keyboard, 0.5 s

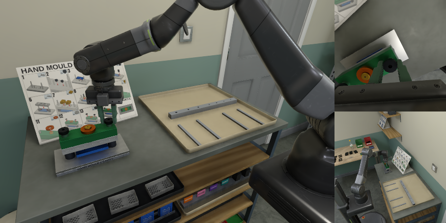R -195 370 604, 0 100 1, 100 0 7, 30. Base. Camera 499, 1 48 88, 100 -3 0

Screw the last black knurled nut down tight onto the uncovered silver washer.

> e43 j1 x30
